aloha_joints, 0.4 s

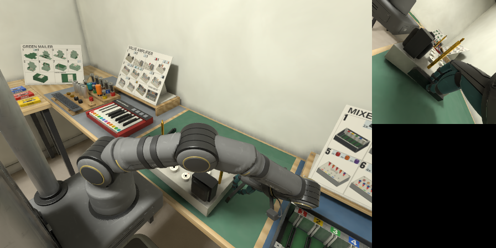R joints 64 60 13 62 25 101 -139, 358 -279 67, 5 32 -95, 14 94 32, 6, tips 12 31 105, 18 49 105, 3 50 106. Torso joints 540. Base. Camera -90 -382 610, 66 51 -56, 64 -77 5
[1.122, 1.053, 0.234, 1.081, 0.441, 1.756, -2.434, 0.07, 0.012, 0.031, 0.105, 0.018, 0.049, 0.105, 0.003, 0.050, 0.106, 0.540, 0.000, 0.000, 0.000]

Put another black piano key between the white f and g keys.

[1.153, 0.637, 0.302, 1.230, 0.605, 1.874, -2.160, 0.00, 0.014, 0.055, 0.094, 0.017, 0.036, 0.100, 0.004, 0.043, 0.104, 0.540, 0.000, 0.000, 0.000]
